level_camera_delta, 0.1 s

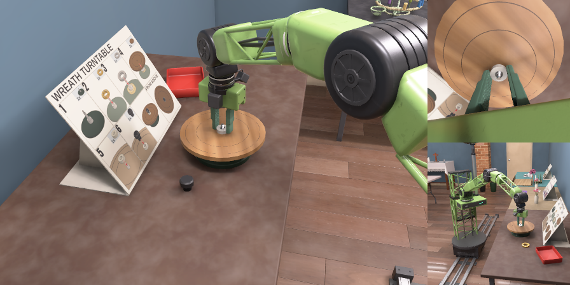R 5 633 905, 0 100 0, 87 0 -50, 31. Base. Camera 702, -2 60 80, 100 3 0

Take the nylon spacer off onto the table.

R500486500500500500470 B500500500
